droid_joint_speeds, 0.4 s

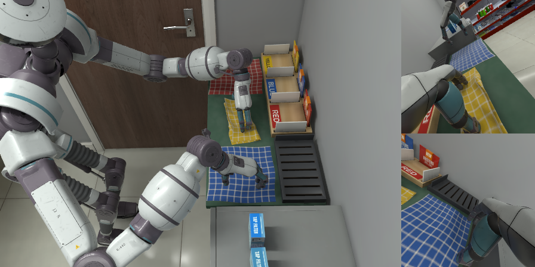R joints 72 48 -45 116 37 -83 49, 732 -217 91, 1 1 -100, 100 0 1, 90, tips 22 2 153, 30 113 155, 6 113 154. L joints 63 26 -23 92 67 -91 -49, 743 145 19, 1 0 -100, -19 98 0, 103, tips 21 3 153, 30 -125 153, 6 -116 153. Torso joints 423. Base. Camera 689 -820 1125, -8 62 -78, 100 3 -8

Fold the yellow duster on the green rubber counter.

[0.00, 0.00, 0.00, 0.00, 0.00, 0.00, 0.00, 0.24, 0.000, 0.000, 0.000, 0.000, 0.000, 0.000, 0.000, 0.000, 0.000, 0.00, 0.00, 0.00, 0.00, 0.00, 0.00, 0.00, 0.11, 0.000, 0.000, 0.000, -0.001, 0.030, 0.007, 0.000, 0.002, 0.002, 0.000, 0.000, 0.000, 0.000]
